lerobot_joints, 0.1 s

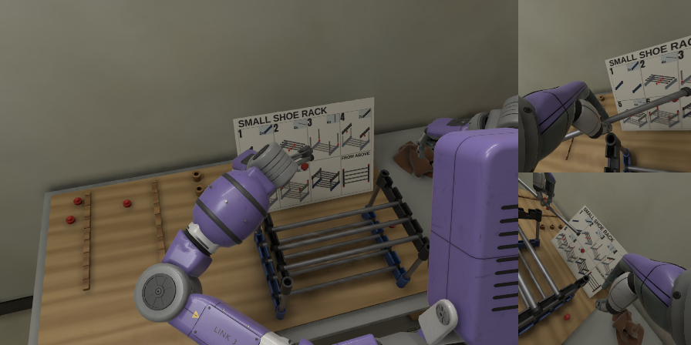R joints 136 67 -77 116 92 -79 27, 483 -216 316, 0 0 -100, 91 42 0, 12, tips 15 28 124, 15 66 126, 7 44 74, -10 40 66. L joints 114 50 -65 112 60 -96 81, 558 184 256, 6 -18 -98, -91 -40 2, 1, tips 15 -36 124, 16 -58 125, 7 -45 63, -10 -43 56. Torso joints 387. Base. Camera 18 352 982, 60 -19 -77, -26 -96 3
{"right_j1.pos": 135.8, "right_j2.pos": 67.0, "right_j3.pos": -77.3, "right_j4.pos": 116.0, "right_j5.pos": 91.7, "right_j6.pos": -78.7, "right_j7.pos": 26.7, "right_grip.pos": 12, "right_thumb_x.pos": 14.6, "right_thumb_y.pos": 27.8, "right_thumb_z.pos": 124.5, "right_index_x.pos": 15.2, "right_index_y.pos": 65.7, "right_index_z.pos": 125.6, "right_middle_x.pos": 6.5, "right_middle_y.pos": 43.6, "right_middle_z.pos": 74.2, "right_ring_x.pos": -10.1, "right_ring_y.pos": 40.1, "right_ring_z.pos": 65.7, "left_j1.pos": 114.4, "left_j2.pos": 50.0, "left_j3.pos": -64.7, "left_j4.pos": 112.3, "left_j5.pos": 59.7, "left_j6.pos": -96.3, "left_j7.pos": 81.4, "left_grip.pos": 1, "left_thumb_x.pos": 14.6, "left_thumb_y.pos": -35.8, "left_thumb_z.pos": 124.0, "left_index_x.pos": 16.0, "left_index_y.pos": -58.0, "left_index_z.pos": 125.4, "left_middle_x.pos": 6.8, "left_middle_y.pos": -44.9, "left_middle_z.pos": 62.6, "left_ring_x.pos": -10.1, "left_ring_y.pos": -42.7, "left_ring_z.pos": 55.8, "t1.pos": 387.3, "forward.pos": 0.0, "left.pos": 0.0, "turn_left.pos": 0.0}

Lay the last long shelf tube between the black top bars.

{"right_j1.pos": 135.5, "right_j2.pos": 67.1, "right_j3.pos": -77.5, "right_j4.pos": 116.1, "right_j5.pos": 91.6, "right_j6.pos": -78.4, "right_j7.pos": 26.7, "right_grip.pos": 12, "right_thumb_x.pos": 14.7, "right_thumb_y.pos": 27.9, "right_thumb_z.pos": 124.5, "right_index_x.pos": 15.1, "right_index_y.pos": 65.4, "right_index_z.pos": 125.6, "right_middle_x.pos": 6.4, "right_middle_y.pos": 43.0, "right_middle_z.pos": 73.7, "right_ring_x.pos": -10.0, "right_ring_y.pos": 39.8, "right_ring_z.pos": 65.7, "left_j1.pos": 114.5, "left_j2.pos": 45.3, "left_j3.pos": -65.3, "left_j4.pos": 116.4, "left_j5.pos": 61.1, "left_j6.pos": -95.3, "left_j7.pos": 82.6, "left_grip.pos": 0, "left_thumb_x.pos": 17.0, "left_thumb_y.pos": -52.0, "left_thumb_z.pos": 118.4, "left_index_x.pos": 18.8, "left_index_y.pos": -42.0, "left_index_z.pos": 119.5, "left_middle_x.pos": 6.7, "left_middle_y.pos": -44.9, "left_middle_z.pos": 62.5, "left_ring_x.pos": -10.1, "left_ring_y.pos": -42.8, "left_ring_z.pos": 55.8, "t1.pos": 389.0, "forward.pos": 0.0, "left.pos": 0.0, "turn_left.pos": 0.0}
